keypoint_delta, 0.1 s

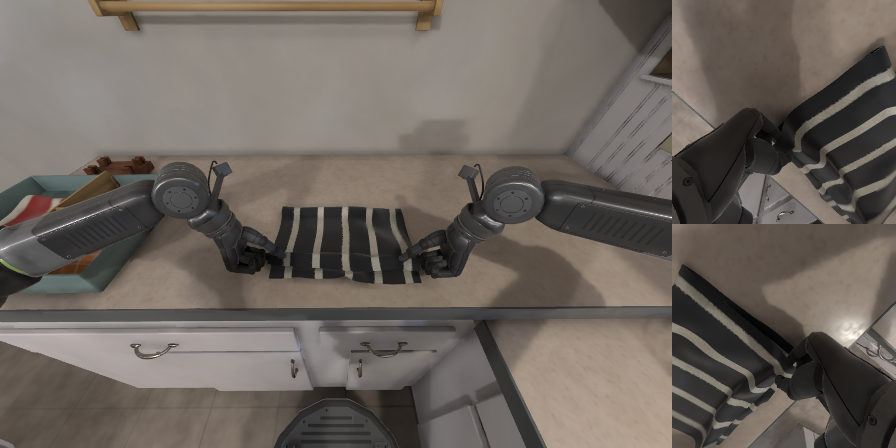R 154 391 297, -84 54 5, 54 84 3, 0, tips 14 39 123, 17 53 124, 7 45 63, -11 43 56, -22 42 51. L -125 391 304, 84 54 1, 54 -84 -5, 0, tips 16 -41 123, 17 -53 124, 7 -45 63, -10 -43 56, -22 -42 51. Base. Head 0 42. Camera 436, 0 69 72, 100 0 0

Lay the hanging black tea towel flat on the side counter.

R500500500t502511496i502488495m500500500r500500500l500500500 L500500500499501499499501499t501489496i501509496m500500500r500500500l500500500 B500500500
